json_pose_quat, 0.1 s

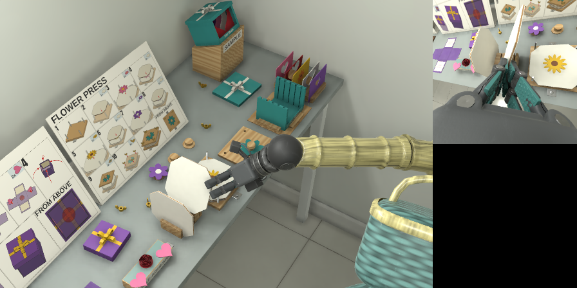R 686 -55 943, 44 60 -67, 36 -80 -48, 3. Base. Camera -182 442 2143, 60 -35 -72, -50 -87 0
{"arm": {"position": [0.686, -0.055, 0.943], "rotation": [0.295, -0.908, -0.110, -0.275], "gripper": 0.003}, "base": [0.000, 0.000, 0.000]}

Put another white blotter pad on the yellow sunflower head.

{"arm": {"position": [0.702, -0.083, 0.929], "rotation": [0.388, -0.888, -0.058, -0.239], "gripper": 0.000}}
